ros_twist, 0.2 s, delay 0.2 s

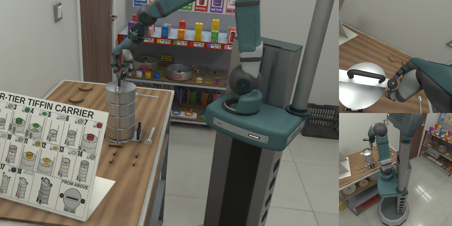R 236 -412 1143, 7 20 -98, 16 -97 -19, 22, tips 15 21 124, 15 72 125, 7 43 74. Base. Camera 1176 459 1620, -74 -51 -45, -59 80 6

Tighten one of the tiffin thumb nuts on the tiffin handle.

twist: {linear: {x: -0.001, y: 0.001, z: -0.002}, angular: {x: 0.18, y: 0.14, z: 0.10}}
gripper: {position: 0.022}
thumb: {thumb_x: 0.000, thumb_y: 0.000, thumb_z: 0.000}
index: {index_x: 0.000, index_y: 0.000, index_z: 0.000}
middle: {middle_x: 0.000, middle_y: 0.000, middle_z: 0.000}
cmd_vel: {linear: {x: 0.000, y: 0.000}, angular: {z: 0.00}}
